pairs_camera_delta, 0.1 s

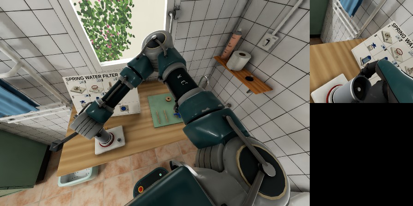R -292 136 513, -1 61 79, -70 -57 43, 51, tips 15 14 124, 24 80 125, 6 80 125, -10 42 56, -22 42 51. Base. Head -31 53. Camera 658, 0 -60 -80

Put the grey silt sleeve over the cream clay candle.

position x=+0 y=+3 z=+4 rotation rx=+0.9 ry=+4.6 rz=+5.3 grip=-15 thumb thumb_x=+1 thumb_y=+17 thumb_z=-2 index index_x=-1 index_y=-9 index_z=-1 middle middle_x=+0 middle_y=-9 middle_z=-2 ring ring_x=+0 ring_y=-1 ring_z=+1 little little_x=+0 little_y=+0 little_z=+0 | base forward=+0 left=+0 turn_left=+0.0
